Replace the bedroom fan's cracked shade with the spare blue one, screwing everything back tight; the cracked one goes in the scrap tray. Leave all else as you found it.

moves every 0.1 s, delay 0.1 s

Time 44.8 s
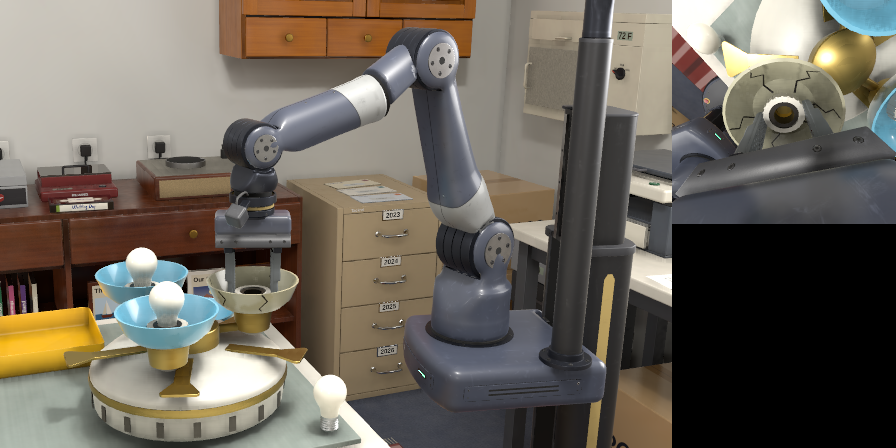C514 R473609557500600500409500459053e539521603

R502501501500443500500
R501501501500443500500
R501501501500444500500
R501501501500444500500
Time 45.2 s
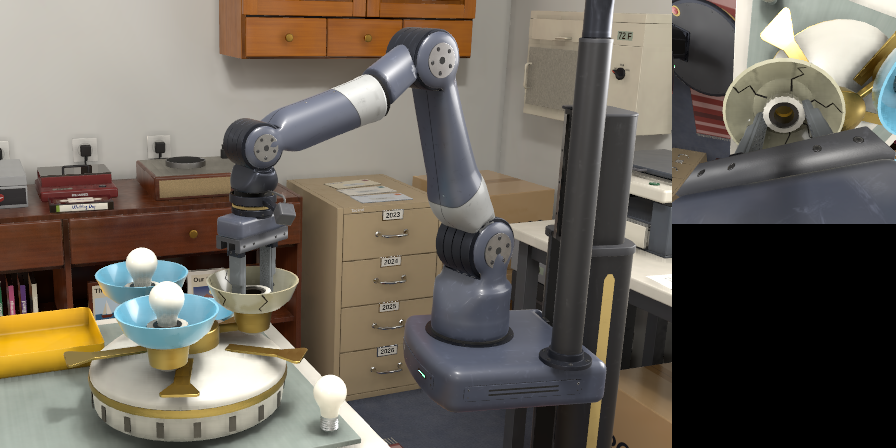C514 R473609557500600500460500409053e539521603

R501501501500444500500
R501501500500443500500
R501501500501443500500
R501501500500444500500
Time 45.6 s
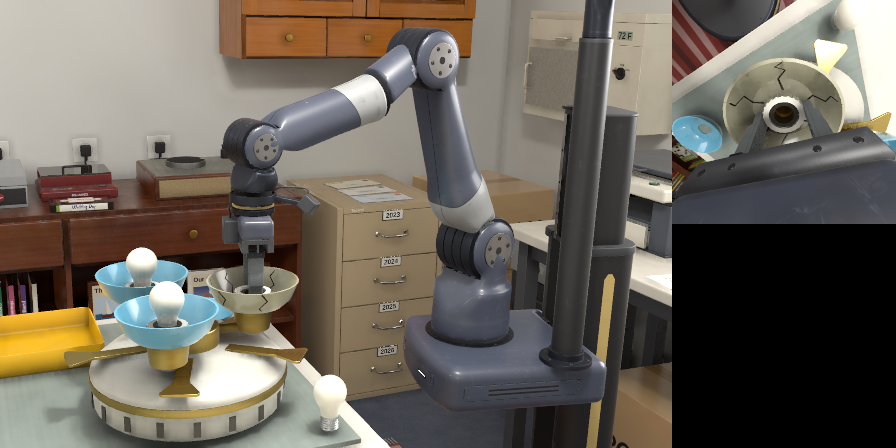C514 R473609557500600500551500414053e539521603

R501501500500445500500
R501501500501445500500
R502501500500444500500
R502501500500444500500
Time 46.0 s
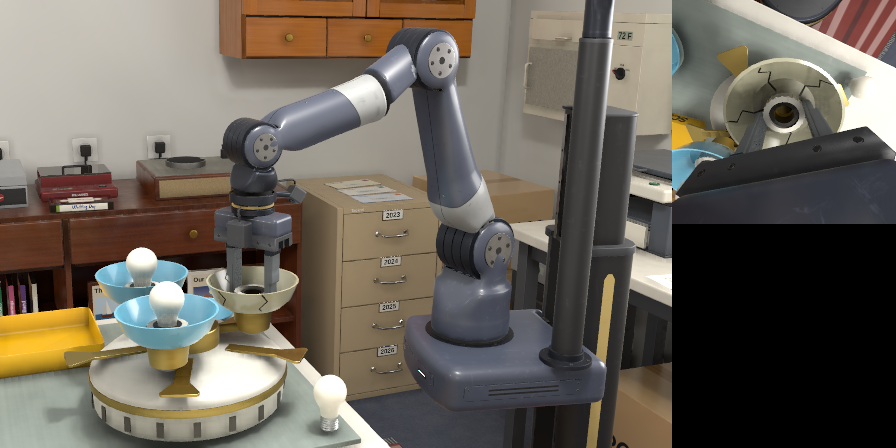C514 R473608557500600500598500479053e539521603

R502501500500444500500
R502501500500444500500
R502501500500444500500
R502501500500444500500
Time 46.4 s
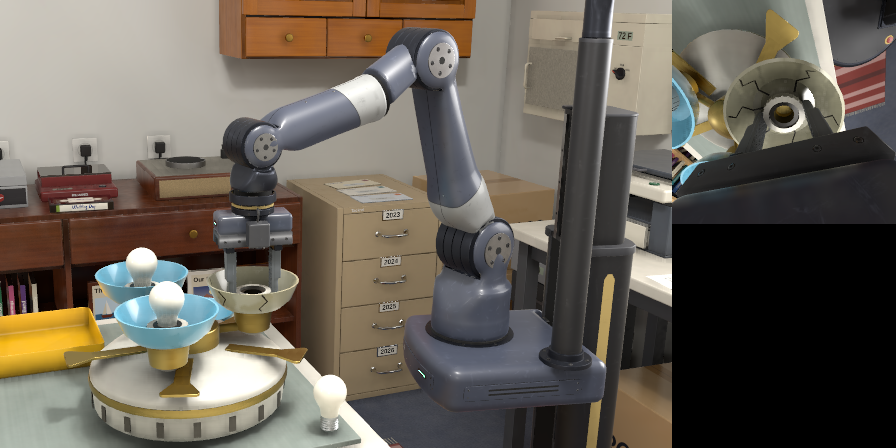C514 R473608557500600500587500550053e539521603

R502501500500444500500
R502501500500444500500
R502501500500444500500
R502501500500444500500
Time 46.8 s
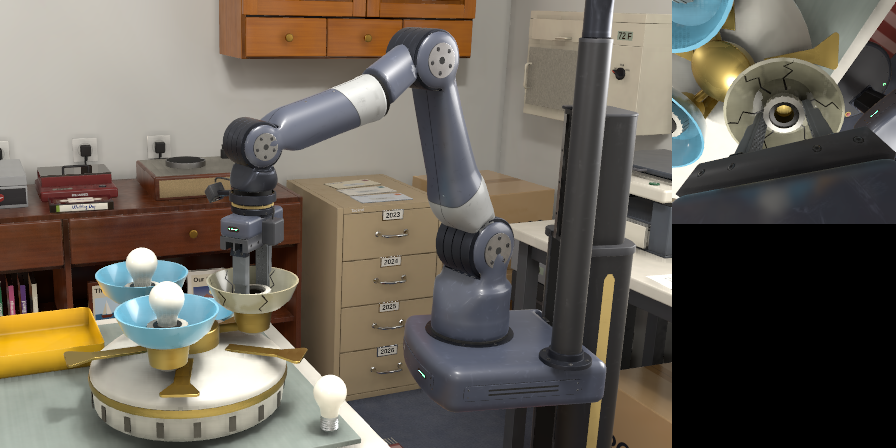C514 R473608557500600500511500599053e539521603

R502501500500448500510
R502502501500467500500
hold
R500500501500498500500
